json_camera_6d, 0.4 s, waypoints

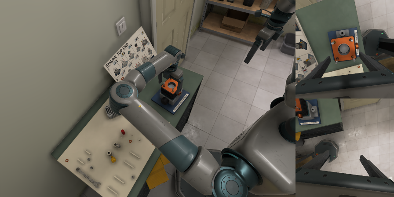R 567 -233 870, 7 52 85, 78 -56 28, 128. L 129 -74 1000, 6 51 86, 77 52 -36, 120. Base. Camera 988, -6 -51 -86
{"right": {"position": [0.567, -0.233, 0.870], "rotation": [-0.617, -0.652, 0.442, 0.785, -0.555, 0.276], "gripper": 0.128}, "left": {"position": [0.129, -0.074, 1.000], "rotation": [0.633, -0.681, 0.369, 0.772, 0.521, -0.364], "gripper": 0.120}, "base": [0.000, 0.000, 0.000]}

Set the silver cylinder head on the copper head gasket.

{"right": {"position": [0.566, -0.233, 0.870], "rotation": [-0.616, -0.652, 0.442, 0.785, -0.555, 0.276], "gripper": 0.128}, "left": {"position": [0.029, 0.000, 0.971], "rotation": [0.331, -0.818, 0.471, 0.942, 0.256, -0.218], "gripper": 0.120}, "base": [0.000, 0.000, 0.000]}
